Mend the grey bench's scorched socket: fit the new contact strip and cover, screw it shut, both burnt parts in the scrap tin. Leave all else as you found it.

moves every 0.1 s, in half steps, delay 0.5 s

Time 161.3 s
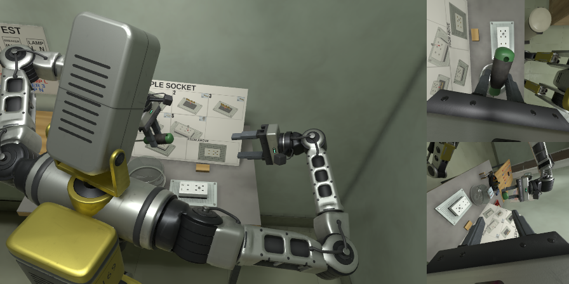C542 R530659421411537526464407510060e577658338 L469679441531595493474501404032e381619445

B500500480
B500500465
R503500497 L503498500 B500500452
B500500440
R501500498 L501500498 B500500432
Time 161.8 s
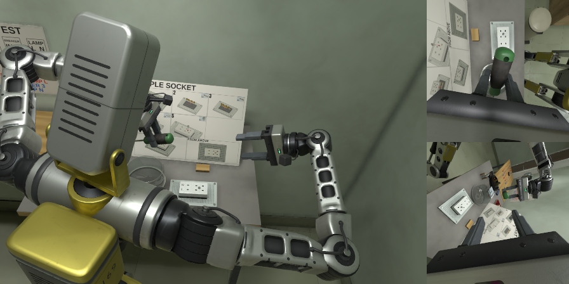C542 R532659421411537525464407510060e577658337 L469679441531595493474501404032e381619445

L501500498 B500500427
B500500426
B500500428
B500500432
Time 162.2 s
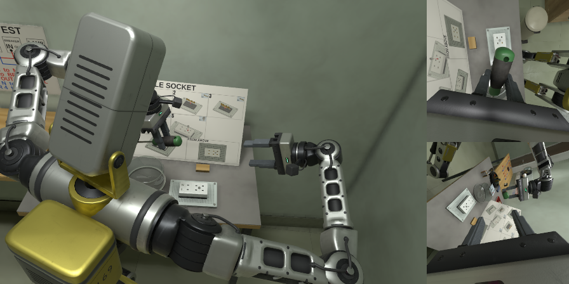C542 R538659412414537534465407513060e576658325 L478679439530595490465501406032e390619451

R500500500 B500500439
B500500450
B500500463
R499500502 L499500502 B500500477
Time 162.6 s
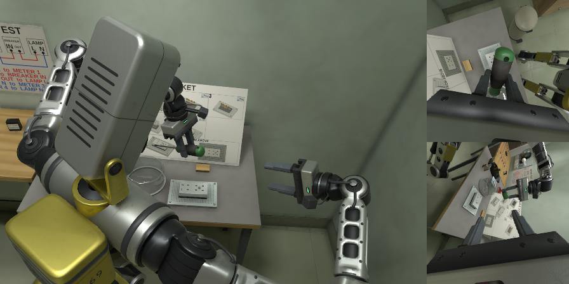C542 R550659392423537551469407520060e569658298 L497679430527595484446501416032e414619461

B500500490
R499500504 L497500503
hold
hold
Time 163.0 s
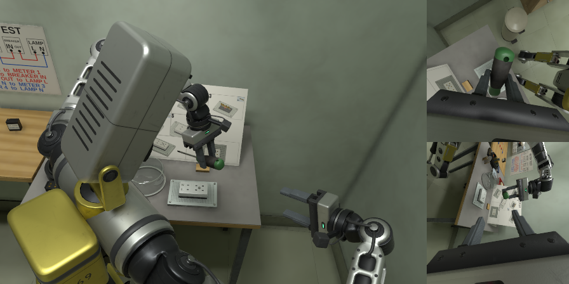C542 R557659372433537564473407526060e558658277 L512679420524595479431501427032e435619465

hold
L514520502504510501500
L529542507507522504500
L540558509512530505500
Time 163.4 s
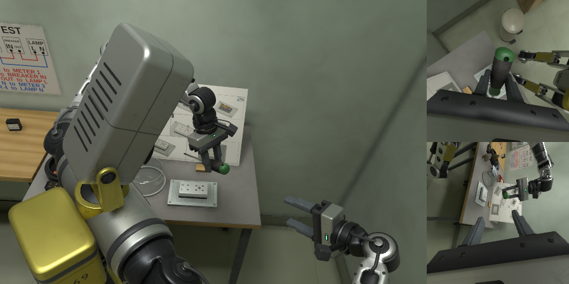C542 R558659368436537567474407527060e555658273 L515679417523595478428501430032e440619465

L542560510512532505500
L545562510512532505500
L545562510513532503500
L545562510514532505500
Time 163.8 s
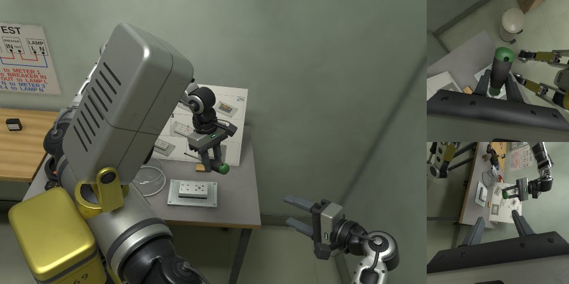C542 R558659368436537567474407527060e555658273 L515680417522595479427502432032e441619465

L543560511514532505500
L543562511512532505500
L543562511512532505500
L545560510513532503500
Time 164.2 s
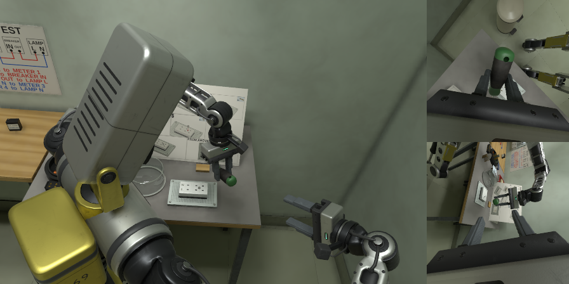C542 R558659368436537567474407527060e555658273 L524693419514597482413503451032e454626462

L546560511513532503500
L542556510513530503500
L535548509510526504500
L522526506507516501500
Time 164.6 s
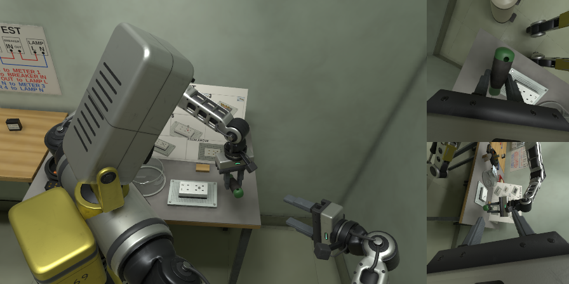C542 R558659368436537567474407527060e555658273 L534706422506599489404503474032e467633456

hold
hold
hold
L500500500
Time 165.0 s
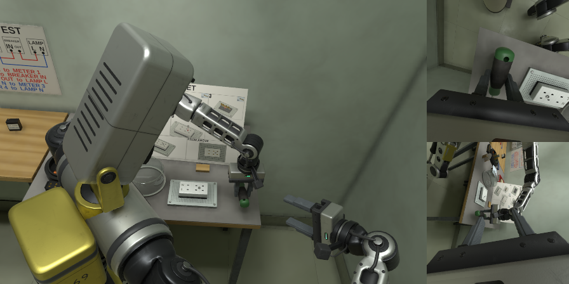C542 R558659368436537567474407527060e555658273 L543719424501600497400501497032e478642447

hold
hold
L500518500
L500536500
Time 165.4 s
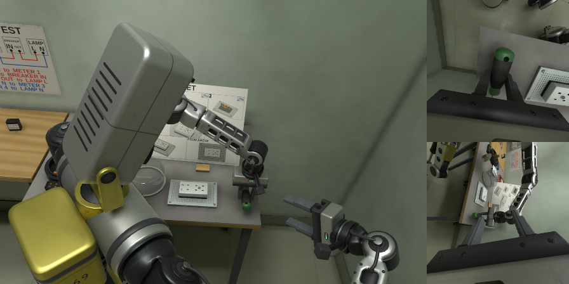C542 R558659368436537567474407527060e555658273 L546723425500600500400500504032e480645444

L499538502
L502526501
L500514500
hold
hold
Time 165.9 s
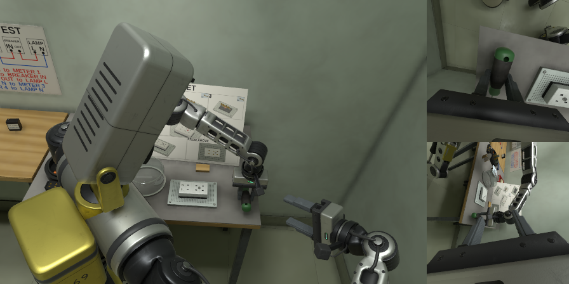C542 R558659368436537567474407527060e555658273 L546725425500600500400500504032e480645444

hold
hold
hold
hold
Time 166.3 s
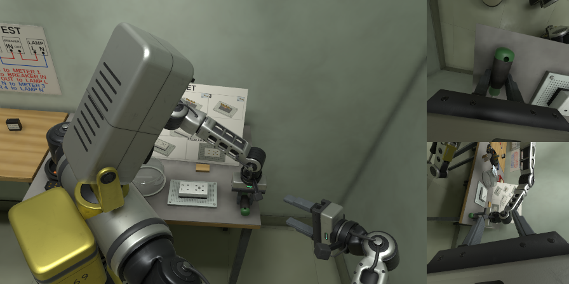C542 R558659368436537567474407527060e555658273 L546730425500600500400500504032e481649443

L500502503500500500528
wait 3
L498484499e502484501
L498460499
L500440500
L498434499
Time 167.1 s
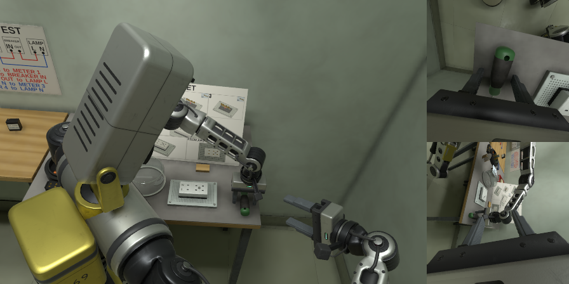C542 R558659368436537567474407527060e555658273 L546730425500600500400500504060e481649443

L494432495
L488428489
L476422482
L463416470
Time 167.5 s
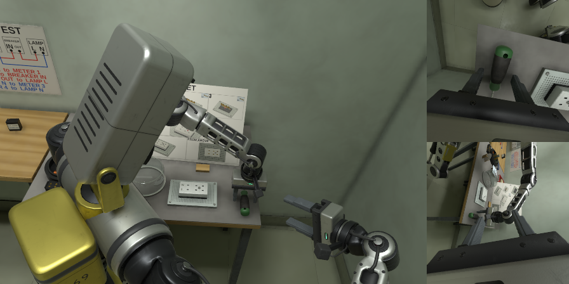C542 R558659368436537567474407527060e555658273 L546725425500600500400500504060e481646444

L455412463
L454410462
L457416465e475442505
L464430471
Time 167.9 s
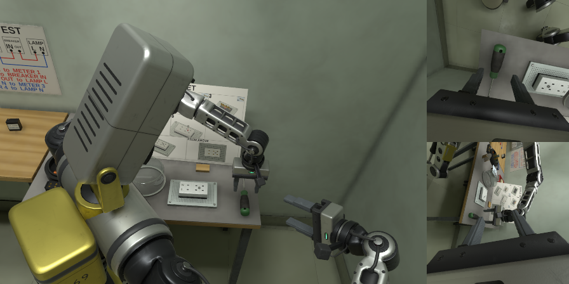C542 R558659368436537567474407527060e555658273 L544710424501600500400501504060e478638446

L475452480
L488480492
L497496497
hold
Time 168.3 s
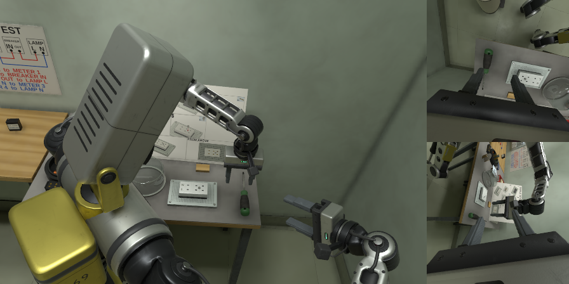C542 R558659368436537567474407527060e555658273 L534691416501600500400501504060e472626450

hold
hold
hold
hold
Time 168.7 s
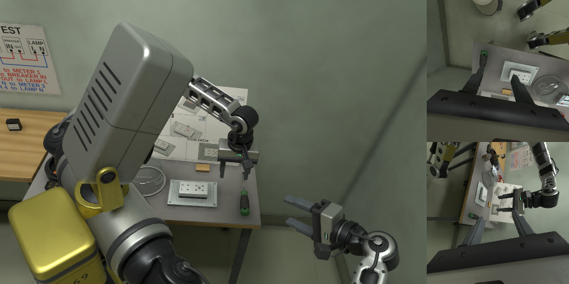C542 R558659368436537567474407527060e555658273 L530683413501600500400501504060e469618450

hold
hold
hold
hold
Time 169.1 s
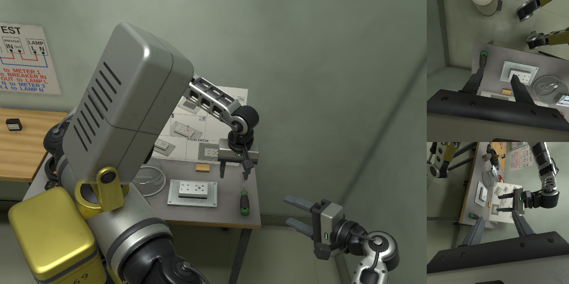C542 R558659368436537567474407527060e555658273 L530683413500600500400500504060e469618450

hold
hold
hold
hold
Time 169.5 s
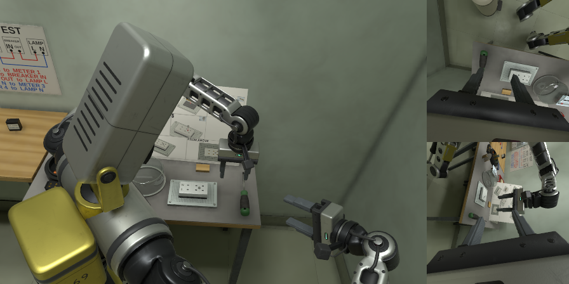C542 R558659368436537567474407527060e555658273 L530683413500600500400500504060e469618450

done
